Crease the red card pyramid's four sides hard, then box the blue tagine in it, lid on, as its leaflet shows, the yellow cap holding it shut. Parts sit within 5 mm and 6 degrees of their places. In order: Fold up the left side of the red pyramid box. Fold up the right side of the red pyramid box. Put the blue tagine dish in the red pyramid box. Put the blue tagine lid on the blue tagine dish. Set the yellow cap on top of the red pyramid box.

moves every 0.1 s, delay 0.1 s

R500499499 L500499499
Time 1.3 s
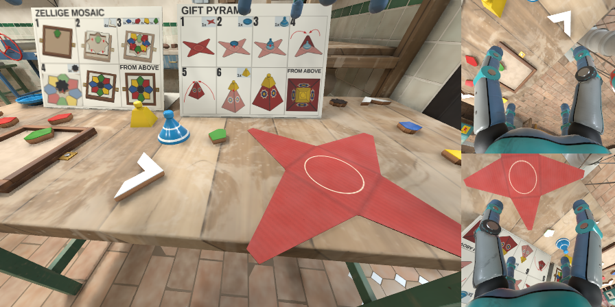C538 R521494312500600500401500516126t500427623i572500623m500572623r428500623e587451285 L428491301501600500599499484126t500573623i573500623m500427623r427500623e362449270 E509538

R500497499 L500497499
R500491499e499501501 L500491499e500498502
R500484499e499498502 L500484499e500494503
R500479499e498492501 L500479499e500490504
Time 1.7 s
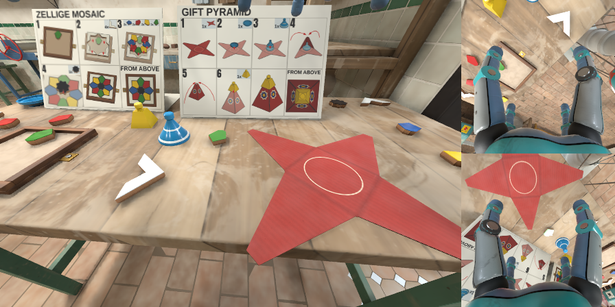C538 R521493312500600500401500516126t500427623i572500623m500572623r428500623e586453285 L428490301501600500599499484126t500573623i573500623m500427623r427500623e362451271 E509538

R500475499e498487501 L500475499e501487504
R500473499e498485500 L500474499e501485503
R500476499e498486500 L500477499e501485502
R500480499e498487500 L500480499e501487502
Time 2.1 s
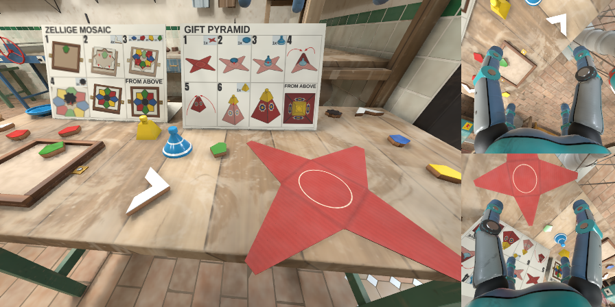C538 R521492312500600500401500516126t500427623i572500623m500572623r428500623e585456285 L428489301501600500599499484126t500573623i573500623m500427623r427500623e363454272 E509538

R500484499e499488500 L500483499e500488502
R499481499e499486500 L500481499e500486502
R499479499e499484500 L500479499e500483501
R500478499e499484500 L500478499e501483502
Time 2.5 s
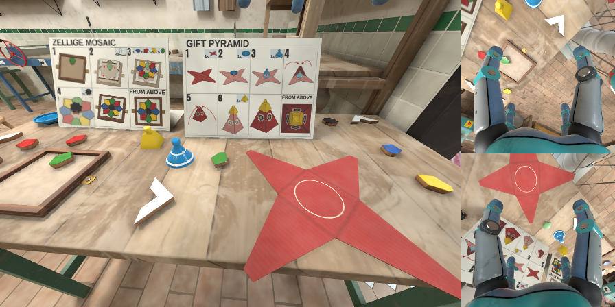C538 R521492312500600500401500516126t500427623i572500623m500572623r428500623e585459285 L428490301501600500599499484126t500573623i573500623m500427623r427500623e363457273 E509538

R501478499e499484500 L500478499e501484502
R500480500e499486500 L500480500e501485502
R500480499e499487500 L500480500e501486502
R500482499e499488500 L500482499e501488502
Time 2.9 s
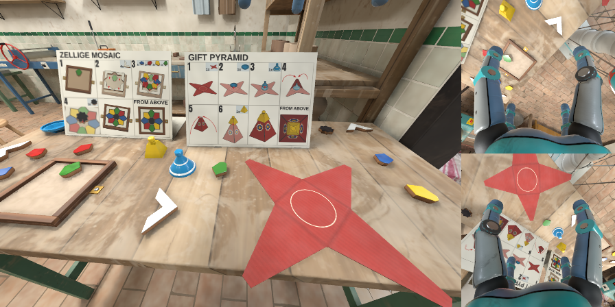C538 R521492312500600500401500516126t500427623i572500623m500572623r428500623e584460286 L428489301501600500599499484126t500573623i573500623m500427623r427500623e363458274 E509538

R500484499e499490501 L500484499e501490502
R500488499e499493501 L500488499e500491502
Re501498500
hold
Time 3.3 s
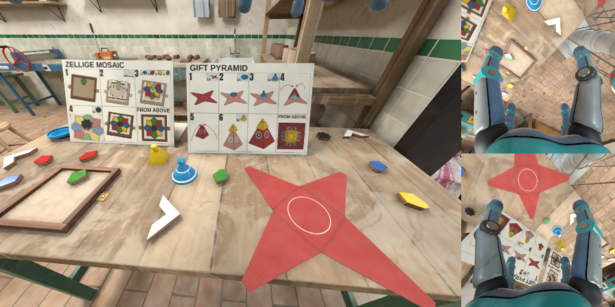C538 R521494312500600500401500516126t500427623i572500623m500572623r428500623e584463286 L428491301501600500599499484126t500573623i573500623m500427623r427500623e363461275 E509538

hold
hold
hold
E502500
E519501
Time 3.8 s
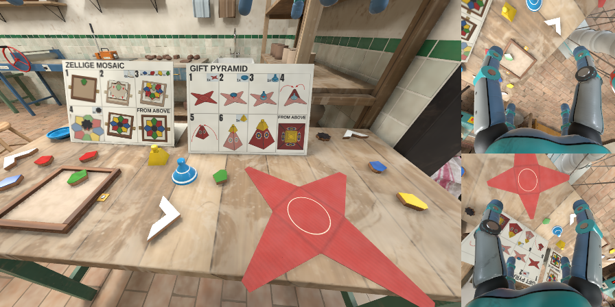C538 R522494312500600500401500516126t500427623i572500623m500572623r428500623e584463286 L428491301501600500599499484126t500573623i573500623m500427623r427500623e363460275 E509538

E548503
E581505
E605506
E611506
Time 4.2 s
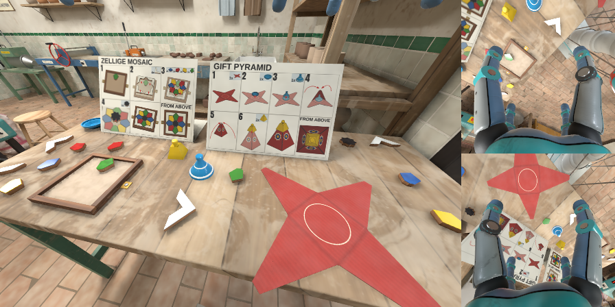C539 R539494305500600500407500538126t500427623i572500623m500572623r428500623e594463265 L446491315501600500593499463126t500573623i573500623m500427623r427500623e377460304 E522539

E598505
E567504
R499498500
hold
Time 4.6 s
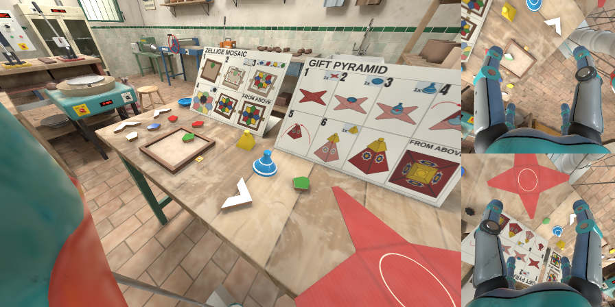C540 R565493283500600500429500570126t500427623i572500623m500572623r428500623e601462226 L483490329501600500571499430126t500573623i573500623m500427623r427500623e415460345 E544540

hold
hold
hold
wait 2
E490500
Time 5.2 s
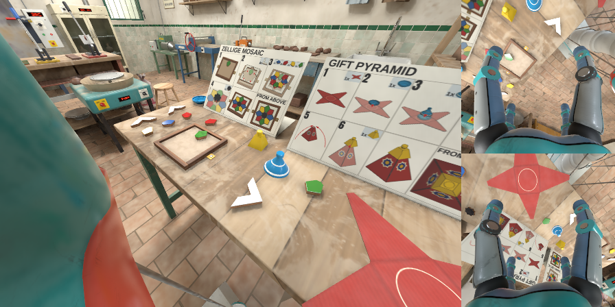C540 R567493281500600500431500572126t500427623i572500623m500572623r428500623e600462223 L486490329501600500569499428126t500573623i573500623m500427623r427500623e418460347 E546540

E469501
E438502
E406503
E379505
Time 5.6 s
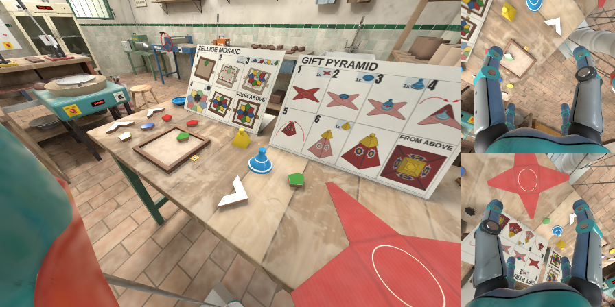C540 R554493295500600500417500556126t500427623i572500623m500572623r428500623e599462246 L464490324501600500583499445126t500573623i573500623m500427623r427500623e394459327 E533541

E360505
E349506
E350506
E360505
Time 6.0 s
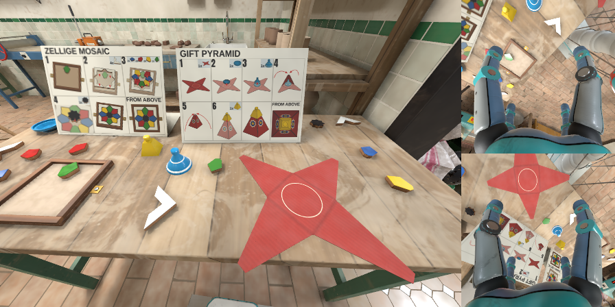C542 R504492316500600500400500495126t500427623i572500623m500572623r428500623e570462303 L414490286501600500600499505126t500573623i573500623m500427623r427500623e357459247 E497542

E380504
E407503
E441502
hold
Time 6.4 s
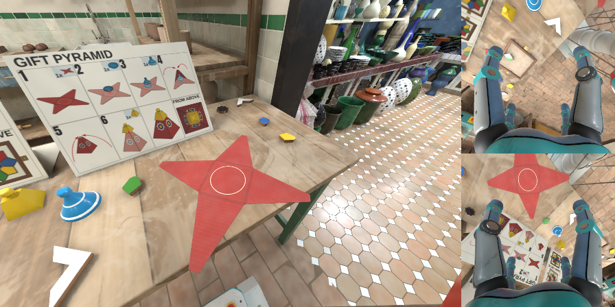C543 R468492311500600500411500454126t500427623i572500623m500572623r428500623e533461326 L399489247501600501589499546126t500573623i573500623m500427623r427500623e362459187 E472543

hold
hold
hold
hold
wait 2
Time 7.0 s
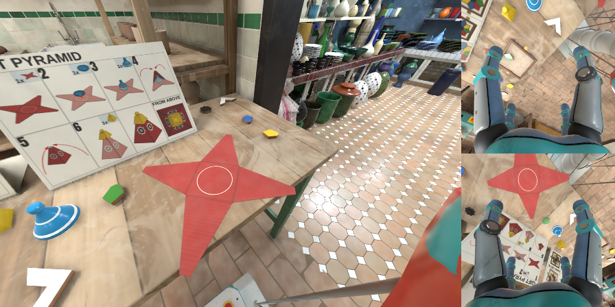C543 R462492309500600500414500449126t500427623i572500623m500572623r428500623e527461329 L398489240501600501586499552126t500573623i573500623m500427623r427500623e366459178 E468543

B499500503
B498500511
B496500522
L501498497 B494500533
